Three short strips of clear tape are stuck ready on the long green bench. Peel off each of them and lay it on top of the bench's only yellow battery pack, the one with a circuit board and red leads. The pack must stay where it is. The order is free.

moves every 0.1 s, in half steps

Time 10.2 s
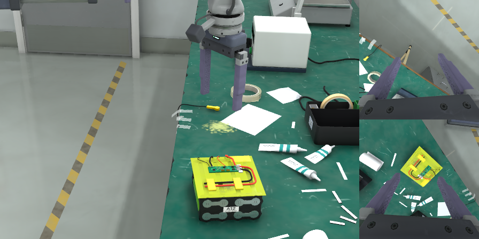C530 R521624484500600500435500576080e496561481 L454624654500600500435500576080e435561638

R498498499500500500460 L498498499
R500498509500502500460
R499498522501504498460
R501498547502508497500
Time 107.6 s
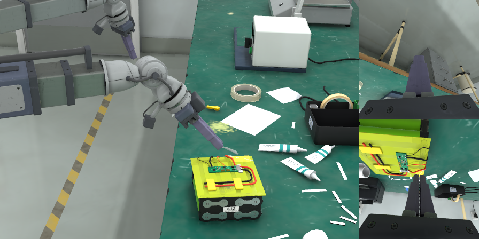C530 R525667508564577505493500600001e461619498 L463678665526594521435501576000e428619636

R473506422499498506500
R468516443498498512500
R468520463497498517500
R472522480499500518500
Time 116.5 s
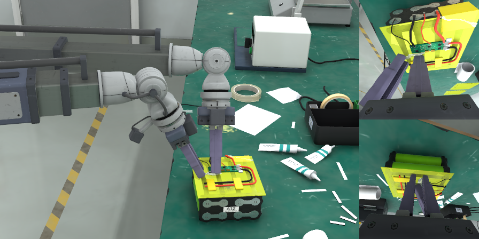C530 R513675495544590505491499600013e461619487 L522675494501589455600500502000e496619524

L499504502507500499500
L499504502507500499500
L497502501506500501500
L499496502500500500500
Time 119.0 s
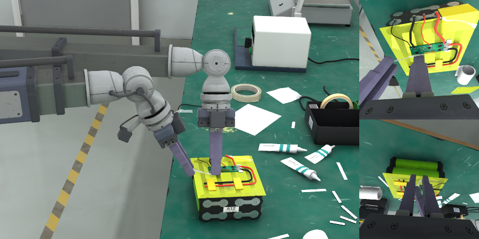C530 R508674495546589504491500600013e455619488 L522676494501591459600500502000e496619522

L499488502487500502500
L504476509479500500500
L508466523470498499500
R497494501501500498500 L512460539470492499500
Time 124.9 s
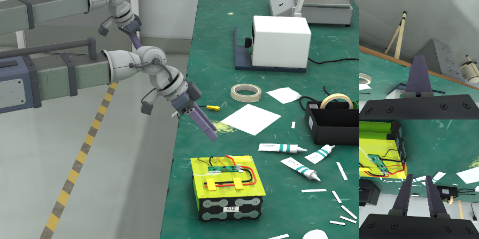C530 R523668528562579501497500600027e461619513 L471676665534591525442499582000e431619633

R506504600500504504500
R496506601501504507500
R488510603501504510500
R478512605500504512500
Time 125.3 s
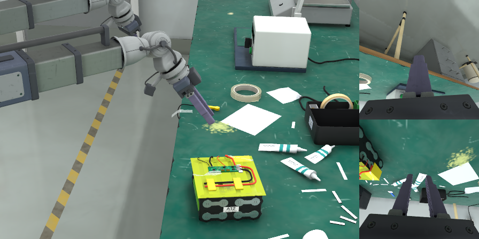C530 R522670550557582499500500600027e465619534 L471676665534591525442499582000e431619633

R471512601500504512500
R465512599500504512500
R464512597500504512500
R460512595502504513500
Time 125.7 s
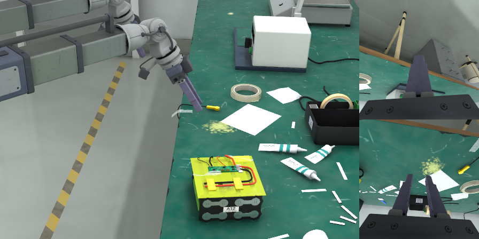C530 R514673572550587497504501600027e465619554 L471676665534591525442499582000e431619633

R455510596502504513500
R450510596500502512500
R449508595501502510500
R448508588501504510500
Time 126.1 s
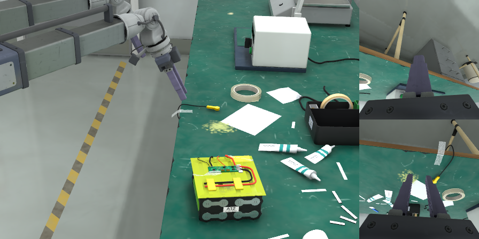C530 R504676593542591497506500600027e461619573 L471676665534591525442499582000e431619633

R451506578501504510500
R462504559501502507500
R474502538502500505500
R487500518
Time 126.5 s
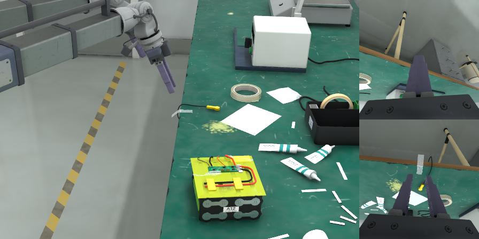C530 R497677604538593497508500600027e458619586 L471676665534591525442500582000e431619633

hold
hold
R499498497
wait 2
R498502499 L499502497
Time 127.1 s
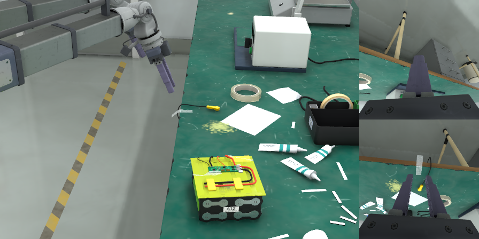C530 R496677604537593497508500600027e458619586 L471676665534591525442500582000e431619633

R498512499e500516500 L499512497e500516500
R500528500e500530500 L500528500e500530500
R501544498e504540500 L500544500e503540502
R501554498e507544499 L498554499e507544504
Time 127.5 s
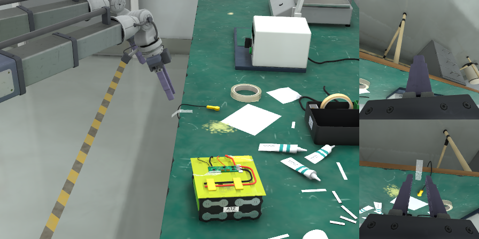C530 R497684604537593497508500600027e458625586 L471683665533591524442500582000e431625633

R498554499e506544501 L499554497e505544503
R498554499e503544502 L498552499e503544502
R498552499e502544501 L498552499e502544501
R498550499e500544500 L500550500e502544501
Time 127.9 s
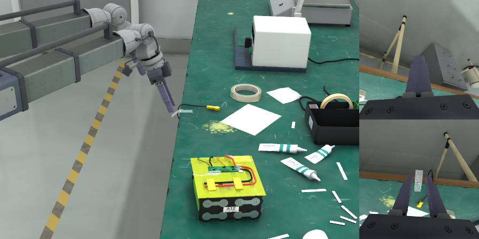C530 R497695604536593497508500600027e459635586 L471694665533592524442500582000e431635634

R498546499e497544501 L500546500e498544499
R500534500e493540501 L498534499e494540494
R500518500e495522502 Le493522496
Re498504499
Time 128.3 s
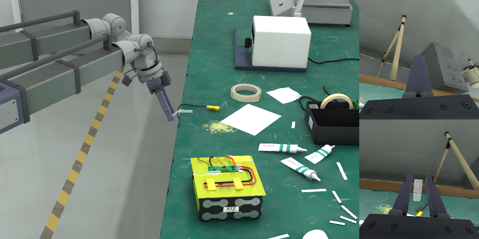C530 R497701604537593497508500600027e458643586 L471700665534591525442500582000e431643633

L501494498
R499498497
hold
R498496499500500500473
hold
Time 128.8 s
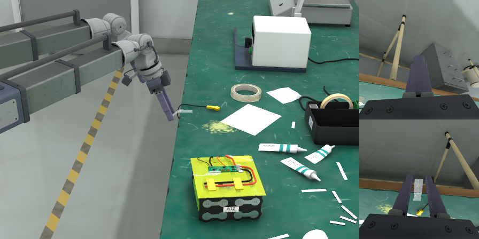C530 R496701604538593497508500600027e458642586 L471699665534591525442500582000e431642633

hold
hold
hold
hold
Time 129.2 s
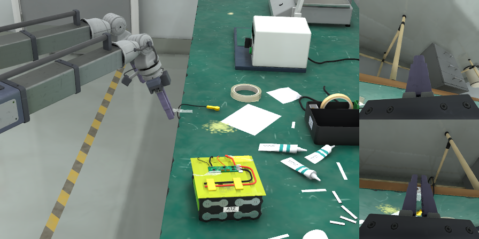C530 R496701604538593497508500600003e458642586 L471699665534591525442500582000e431642633

hold
hold
hold
R501492498499502493500
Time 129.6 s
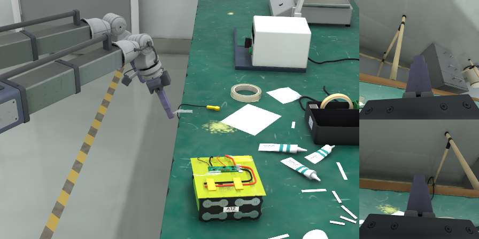C530 R497701604538592497508500600000e458642586 L471699665534591525442500582000e431642633

R504484498500502484500
R503478499500500479500
R504474498499500477500
R505476498497500480500
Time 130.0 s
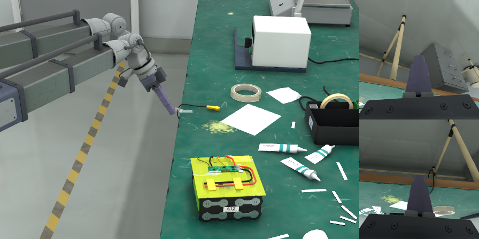C530 R497696604552586496508500600000e451642586 L471699665534591525442500582000e431642633

R505480498497500485500
R503486499499500490500
R501492498
hold
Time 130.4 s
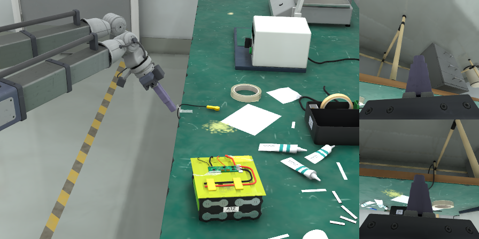C530 R498694604556582495508500600000e448642586 L471699665534591525442500582000e431642633

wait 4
R499498497
hold
hold
hold
R501498498500500500527
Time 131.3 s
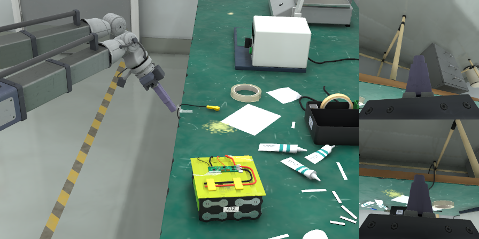C530 R498694604556583495508500600000e449642586 L471699665534591525442500582000e431642633

hold
hold
hold
hold
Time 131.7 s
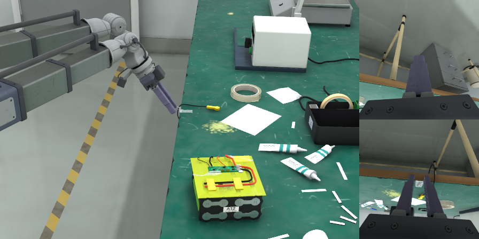C530 R498694604556583495508500600025e449642586 L471699665534591525442500582000e431642633

hold
hold
hold
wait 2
R504500500502500501503
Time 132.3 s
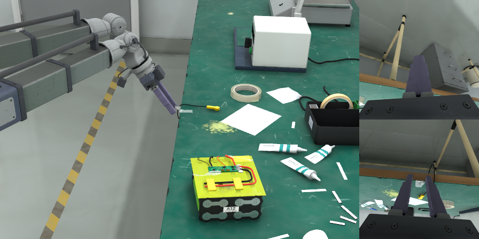C530 R498694604556583495508500600027e449642586 L471699665534591525442500582000e431642633

R511502501502500504500
R513502501
R512502500501500503500
hold
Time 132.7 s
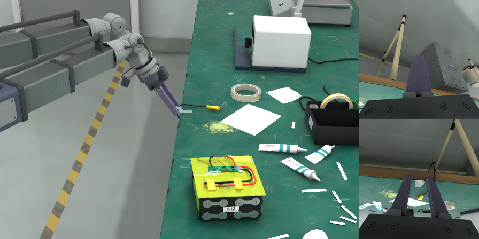C530 R501695604554584496509499600030e452642586 L471699665534591525442500582000e431642633

hold
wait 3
R498498499500500500470
hold
hold
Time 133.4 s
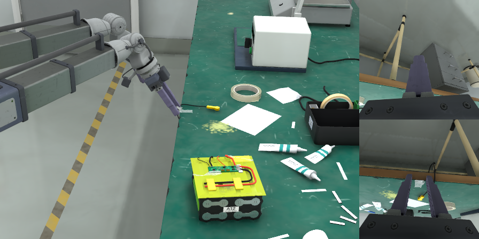C530 R501695604554584496508499600027e452642586 L471699665534591525442500582000e431642633

hold
hold
hold
hold
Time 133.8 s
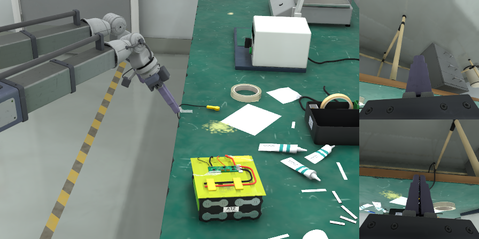C530 R501695604554584496508499600001e452642586 L471699665534591525442500582000e431642633

hold
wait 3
R500494500 L498494499
R500482500e500484500 L498482499e500484500
R498466499e500468500 L498466499e500468500
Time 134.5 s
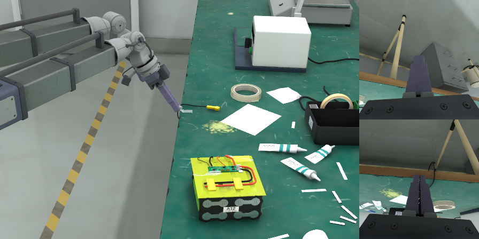C530 R501693604554584496508499600001e453641586 L471697665534591525442500582000e431641633

R498450499e496460500 L500450500e497460498
R499440497e493456501 L500440500e493456496
R499440497e493456501 L498440499e493456496
R498444499e497456501 L499444497e497456498
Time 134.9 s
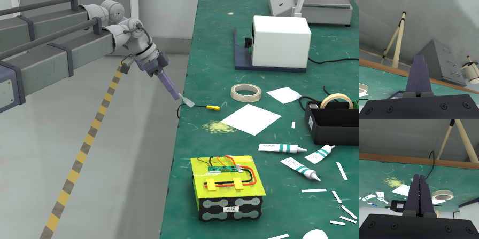C530 R501682604555583496508499600001e452631586 L471687665535590526442500582000e430631633

R500446500e499456502 L501446498e498456499
R500446500e499456502 L500444500e498456499
R500450500e502456501 L498448499e500456500
R498462499e507460499 L498460499e505460503
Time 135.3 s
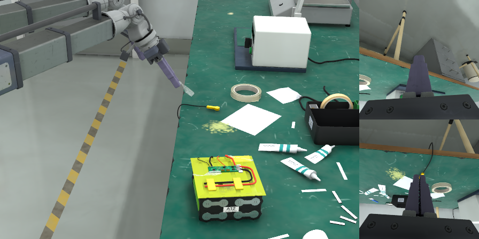C530 R501673604555584496508499600001e452621586 L471677665535590525442500582000e430621633

hold
hold
hold
hold
hold
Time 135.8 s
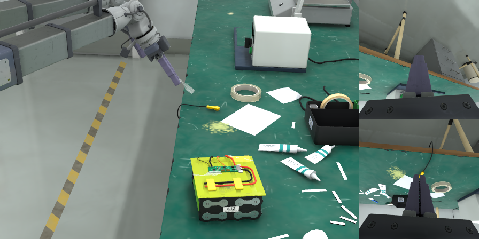C530 R501672604554584496508499600001e452619586 L471676665534591525442499582000e431619633

R512494484499498497500 L511494493501504498500
R528492467498498496500 L529492484503508495500
R546490443498496495500 L555486471505516491500
R562488427499494493500 L576482458507522488500
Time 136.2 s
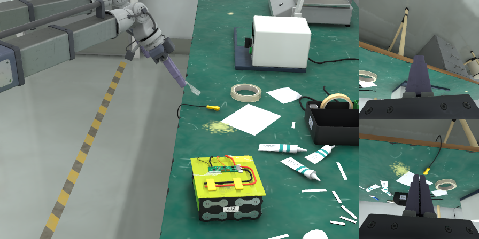C530 R507671597556583496507500600001e456619580 L478675662539589524448500585000e434619631

R565486417500494491500 L587478448509526484500
R565484413500492488500 L590476443507526483500
R560482410500492488500 L590476438507526483500
R558482409500494488500 L588474433505528482500
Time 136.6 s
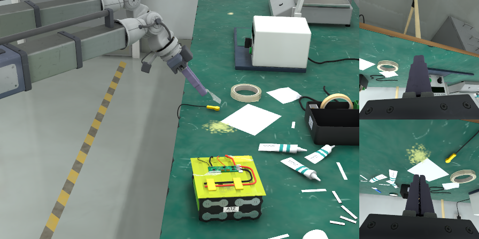C530 R521668579562578499501500600001e464619562 L497671650553582520465500594000e443619623

R554484409501494489500 L582474429505528482500
R549484406500492491500 L576476426504526484500
R539486403499492493500 L568480421502526488500
R532490403498492495500 L560486414499528493500
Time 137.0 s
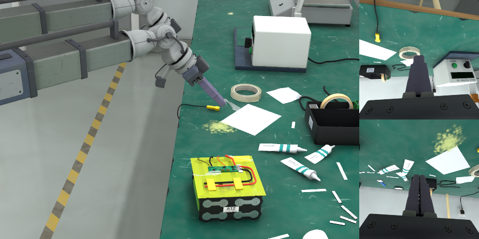C530 R532666558567574503495500600001e469619542 L514666634565576510485500599000e452619615

R522492404499492497500 L552492408500528496500
R514496402501492498500 L548496399501530498500
R509496399500492500500 L543498396500530500500
R504496399498492499500 L538498400497528501500
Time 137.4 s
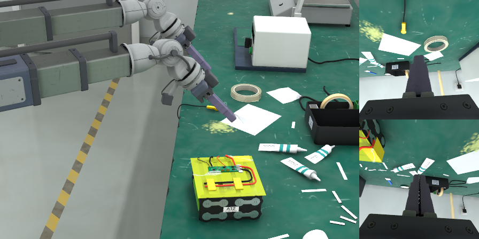C530 R536665537567574507489500599001e471619521 L525666613566575496506499600000e461619604

R498496402500492500500 L535498401498528499500
R491498403500492500500 L532498394500530500500
R487498401500492500500 L528498394500530500500
R482498402500492500500 L525498395500530500500
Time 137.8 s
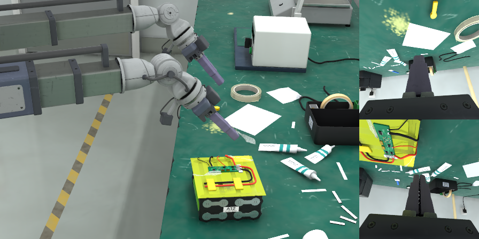C530 R534665516567574512483500599001e469619501 L532666590564575482528500596000e469619593

R476498408499492502500 L521498397500530500500
R473502414498492503500 L518498395500530500500
R477510432497492510500 L514498393500532500500
R481520452496492516500 L513498392499532502500
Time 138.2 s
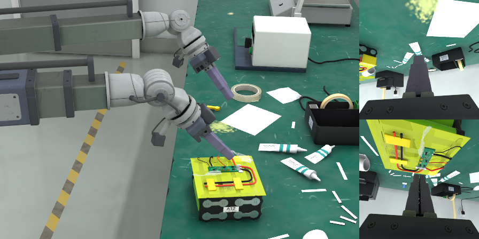C530 R529667497563576515477500597001e465619484 L537666567558575468549499587000e477619580

R486524472494494519500 L509498395499530502500
R489526487494498522500 L505498393500530500500
R491526495494500522500 L502498391500532500500
R492522498493500521500 L498498391500532500500
